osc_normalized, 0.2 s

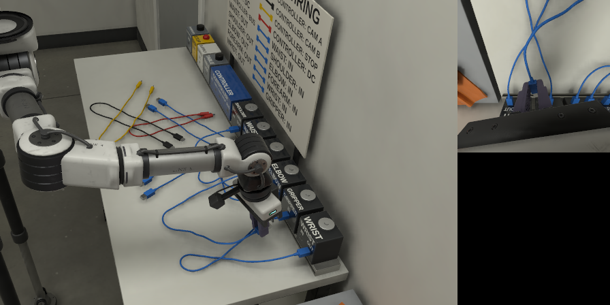R 704 -396 882, 19 2 -98, -24 97 -3, 15. Base. Camera 364 -1055 1696, 28 72 -64, 95 -31 6

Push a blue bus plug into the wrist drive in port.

[0.159, -0.070, -0.083, 0.036, -0.033, -0.244, 1.00, 0.000, 0.000, 0.000]
